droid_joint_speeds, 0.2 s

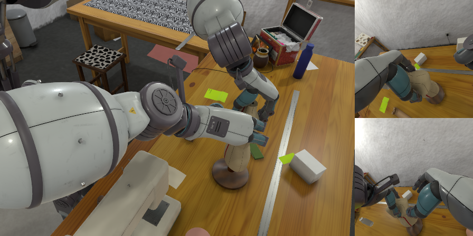R joints 120 59 -122 118 34 -27 131, 707 -127 1164, 20 73 -65, 97 -26 0, 64, tips 21 16 153, 30 100 154, 6 100 154. L joints 99 25 -95 94 56 -87 96, 755 0 1067, -8 -4 -100, -91 -40 9, 62, tips 19 -6 154, 31 -88 157, 5 -89 158. Torso joints 548. Base. Camera 657 -584 1602, -14 70 -70, 97 23 3

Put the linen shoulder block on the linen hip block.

[0.00, -0.01, 0.00, -0.01, 0.00, 0.01, 0.00, 0.46, 0.000, 0.000, 0.000, 0.000, 0.000, 0.000, 0.000, 0.000, 0.000, 0.00, 0.00, 0.00, -0.01, 0.00, 0.00, -0.01, 0.50, -0.005, 0.175, 0.025, 0.010, -0.187, 0.021, 0.000, -0.136, 0.021, 0.000, 0.000, 0.000, 0.00]
